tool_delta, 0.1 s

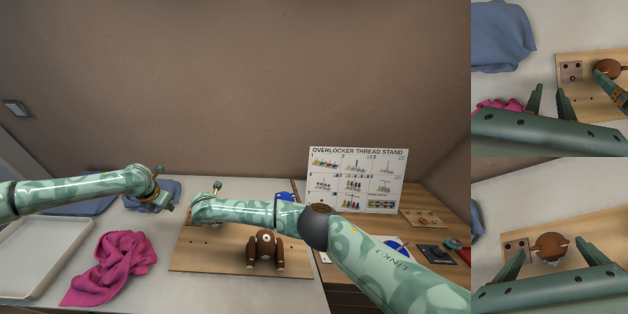R -81 571 364, 2 87 49, 100 0 -5, 99. L -261 521 356, 10 97 24, 93 0 -36, 27. Base. Camera 657, 0 62 79, 100 0 0

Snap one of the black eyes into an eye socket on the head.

R500501513500500500500 L500500500
